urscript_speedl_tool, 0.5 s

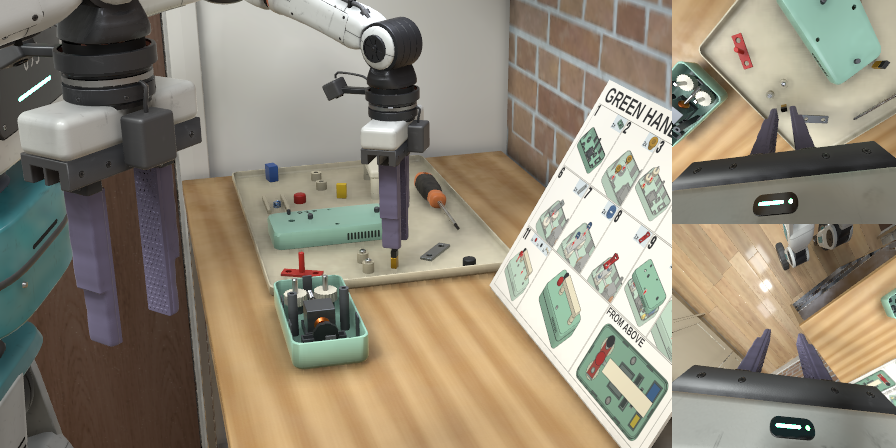R -163 338 712, 0 100 0, 57 0 82, 49. L 62 522 1314, 0 100 0, 35 0 94, 22. Base. Camera 574, -1 36 93, 100 3 0

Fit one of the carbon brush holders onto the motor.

speedl(in_tool([0.000, 0.000, 0.000, 0.00, 0.00, 0.00]), a=5) # right
rq_move(158) # right
speedl(in_tool([0.004, 0.001, 0.024, 0.00, 0.00, -0.04]), a=5) # left
rq_move(254) # left
set_base([0.000, 0.000, 0.000])
